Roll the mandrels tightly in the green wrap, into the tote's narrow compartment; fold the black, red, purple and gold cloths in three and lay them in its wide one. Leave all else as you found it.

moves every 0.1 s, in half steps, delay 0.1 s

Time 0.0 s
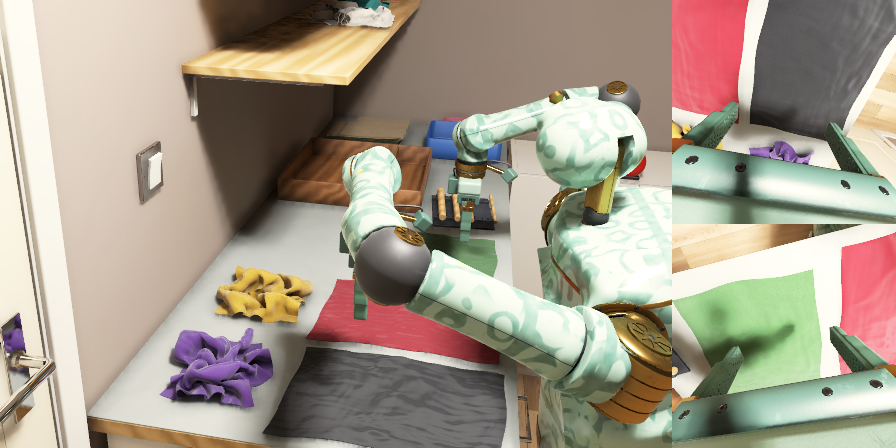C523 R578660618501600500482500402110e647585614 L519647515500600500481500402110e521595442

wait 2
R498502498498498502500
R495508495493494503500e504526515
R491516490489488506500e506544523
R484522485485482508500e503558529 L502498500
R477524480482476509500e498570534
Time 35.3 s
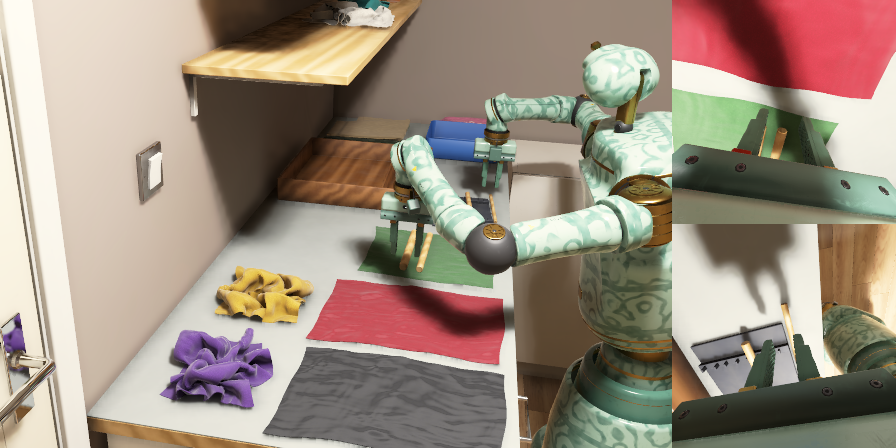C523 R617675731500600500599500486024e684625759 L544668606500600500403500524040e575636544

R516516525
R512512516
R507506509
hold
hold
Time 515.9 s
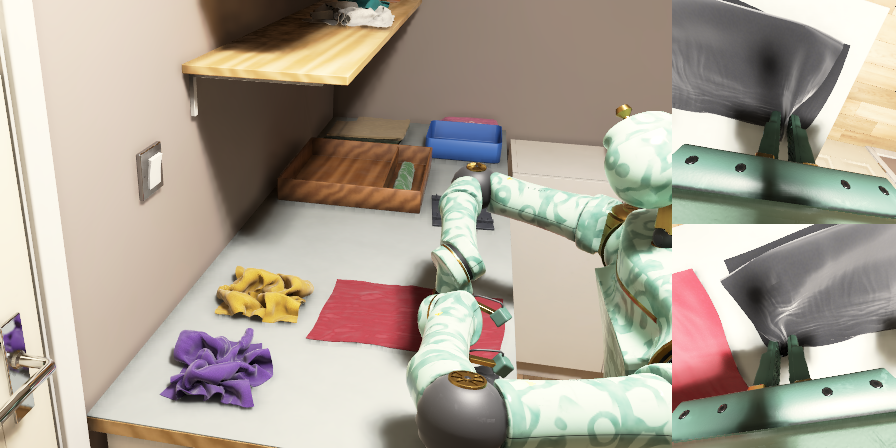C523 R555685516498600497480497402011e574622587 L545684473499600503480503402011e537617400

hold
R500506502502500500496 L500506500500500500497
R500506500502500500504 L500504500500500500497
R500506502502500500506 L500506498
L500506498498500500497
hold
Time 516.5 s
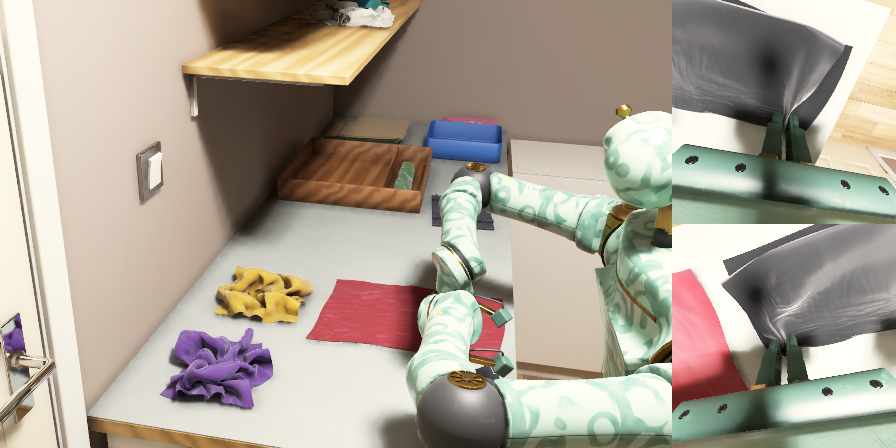C523 R555685515497600497480497402008e573622586 L545684474499600504480503402006e537617400

L498506498498500500504
R500504502500502498504 L500506498500500500497
L500506498500500500497
R499506504502500500504
hold
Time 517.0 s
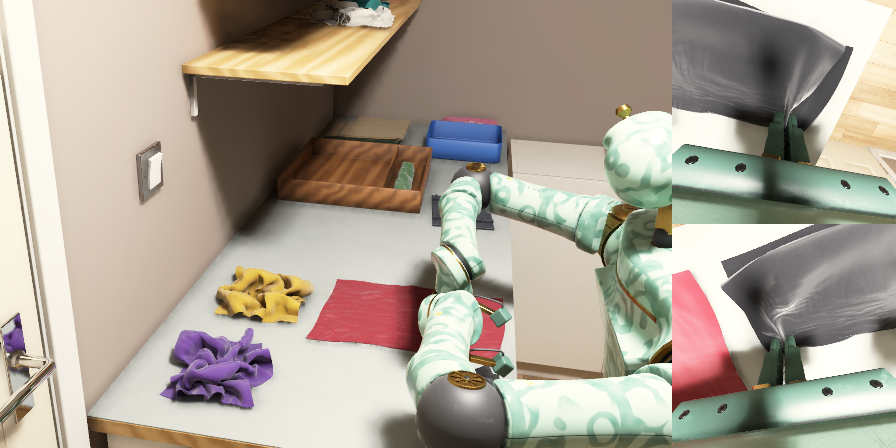C523 R555685515498600497480496402005e573622586 L545684474499600504480504402003e536617400

hold
hold
L499506496498500500504
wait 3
R501498504504500503500 L503498496497500504500
R506488503505502505500 L505488497497500508500
R508476501507502509500 L507476497498500512500
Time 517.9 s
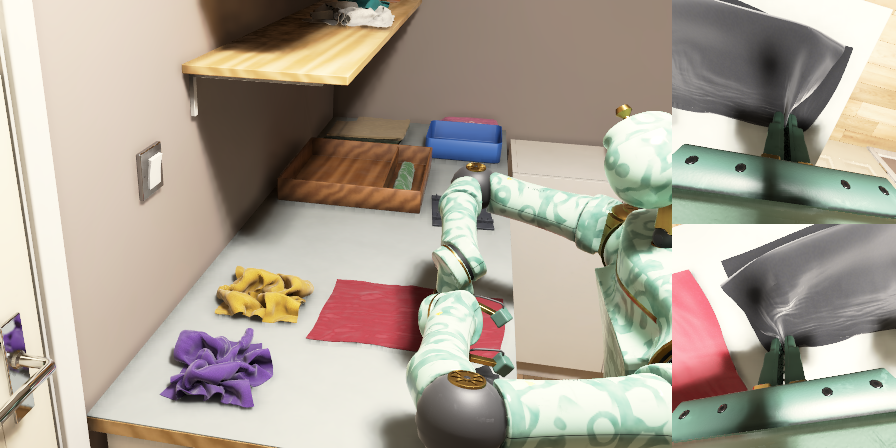C523 R555685515496600497480496402004e573622586 L545684474499600504480503402003e536617400

R510468500506500511500 L509468495498500514500
R510466500508500511500 L509466495498500514500
R510468500508502511500 L509468497498500514500
R508472499507502509500 L507474497498500512500
R506478501505500507500 L505480497498500510500
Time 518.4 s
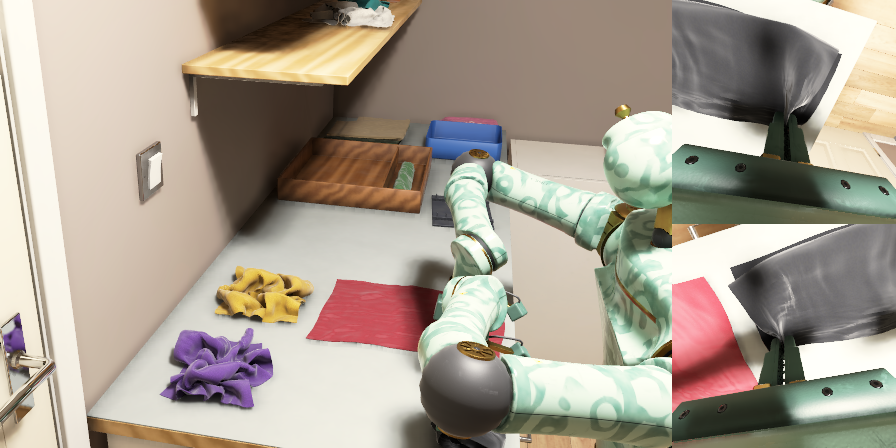C523 R556679515488599502480499402004e573613584 L547677474488599503480501402003e537608402

R504488501 L502488498
hold
hold
hold
R504488501500500502500 L505488497500500502500
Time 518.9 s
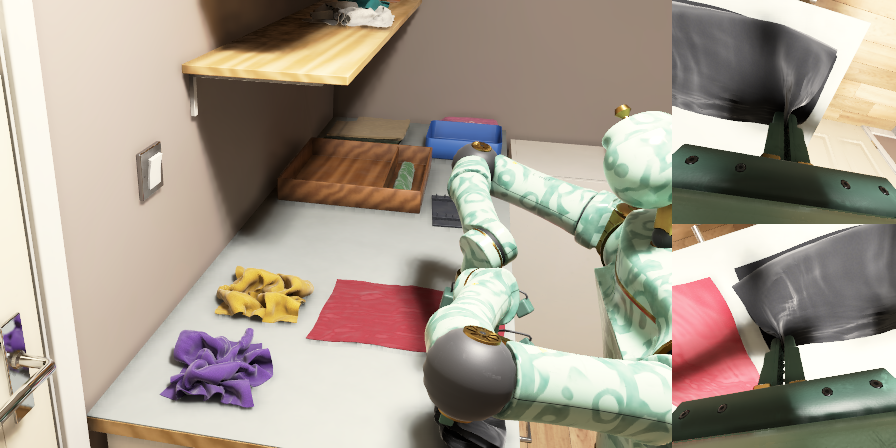C523 R557675514484599504479501402004e573610583 L548674473483599503479499402003e538605403

R508476499501500504500 L507476497499500504500
R512466498501500506500 L511466498501500506500
R513460496501500506500 L512462498501500506500
R513458496501500506500 L512460498501500506500
R513460496501500506500 L512460498501500504500
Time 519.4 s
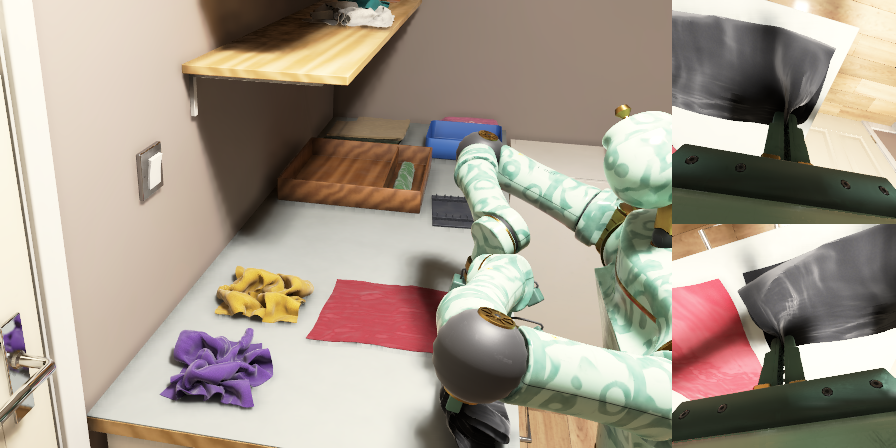C523 R559668514479598504479500402004e574604583 L550667473479598504479499402003e540600403

R511466498501500504500e507478497 L511466498501500504500
R509476497502500502500 L508476499
R504486499 L504486501
L502494500
hold
